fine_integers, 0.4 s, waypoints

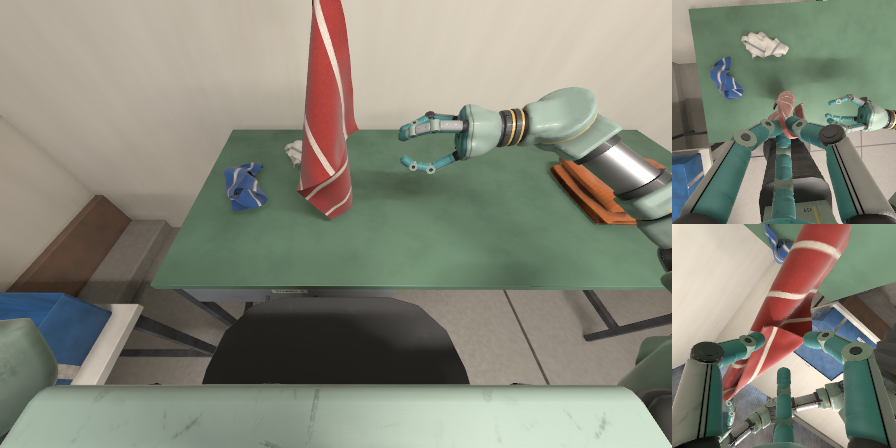R 495 -141 1115, 17 95 -26, -98 13 -17, 51, tips 0 -33 146, 29 17 146, -29 16 147. L 516 25 1360, 37 -6 -93, 39 -90 22, 0, tips 0 11 148, 3 -5 148, -6 -5 148. Base. Head 0 52. Camera 101 -2 1363, 61 0 -79, 0 -100 0
49510,-14093,111467,-13596,13579,8392,5068,0,-3318,14636,2918,1699,14645,-2876,1634,14658,51561,2524,135999,28765,6457,5321,49,0,1084,14765,327,-523,14763,-627,-452,14845,0,0,0,-4,9085

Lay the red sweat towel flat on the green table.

49504,-14099,111471,-13596,13577,8392,5036,0,-3316,14641,2891,1672,14637,-2871,1620,14664,51553,2521,136021,28766,6457,5323,5366,0,-2498,12082,-3574,2077,10342,3391,1920,10522,0,1,0,-31,9080
